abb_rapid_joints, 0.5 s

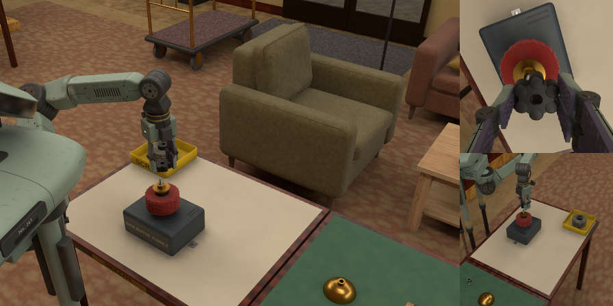R joints -37 116 63 115 55 101 -139, 541 -186 250, 1 0 -100, 78 -62 1, 43. Torso joints 615. Base. Camera -506 -698 1047, 80 24 -55, 29 -96 1
MoveAbsJ [-36.5,116.1,62.7,114.6,54.8,100.8,-139.5], vmax, fine, tool0;
g_MoveTo 43.2;
Set_torso [615.2];
Set_base [0.0,0.0,0.0];

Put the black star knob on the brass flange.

MoveAbsJ [-37.9,115.7,63.4,117.6,54.5,99.1,-142.7], vmax, fine, tool0;
g_MoveTo 34.0;
Set_base [-0.2,-0.1,0.0];
